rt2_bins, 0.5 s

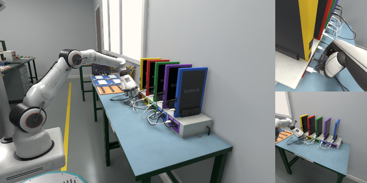R 731 192 33, 31 9 -95, -13 -98 -13, 0, tips 23 56 155, 27 74 157, 10 64 88, -15 61 79, -32 60 72. Base. Camera 187 -812 452, 47 83 -30, 88 -48 2

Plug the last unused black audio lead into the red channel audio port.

0 135 128 130 128 128 128 255 129 132 126 129 125 126 128 128 128 128 128 127 128 128 128 128 128 128
